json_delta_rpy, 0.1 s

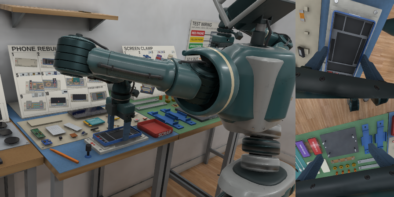R 312 -272 271, 0 0 -100, 0 100 0, 110. L 345 242 33, 0 -2 -100, -100 0 0, 79. Base. Camera -346 793 460, 68 -67 -31, -67 -73 11

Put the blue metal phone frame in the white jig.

{"left": {"position": {"x": 0.2, "y": 0.1, "z": -1.4}, "grip": 0.62}}
